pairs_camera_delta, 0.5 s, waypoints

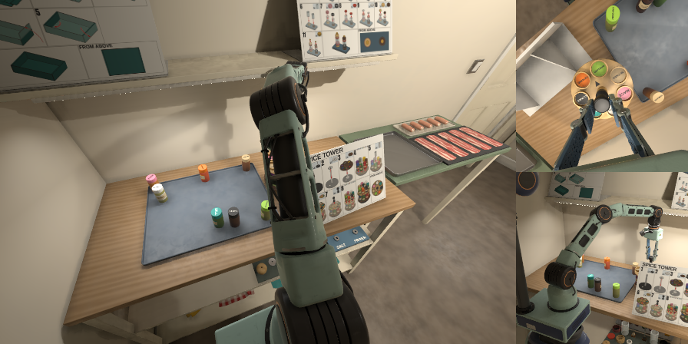R 126 -124 843, 0 74 67, -100 0 0, 32. Base. Head -20 43. Camera 1576, 0 -73 -68

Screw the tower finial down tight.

position x=+0 y=+0 z=-2 rotation rx=-0.1 ry=+0.2 rz=+0.3 grip=+22 | base forward=+0 left=+0 turn_left=+0.0 | head pan=+0.1 tilt=+0.0
